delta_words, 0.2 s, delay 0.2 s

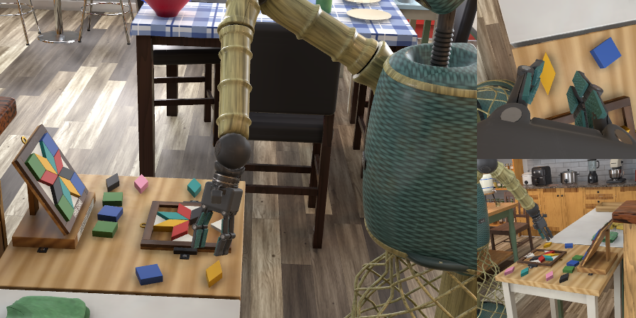R -35 942 1525, -20 92 -35, -86 0 51, 53. Camera 1021, 1 42 91, 100 -3 0

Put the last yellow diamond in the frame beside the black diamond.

R right 10 down 10 near 19 cw 5
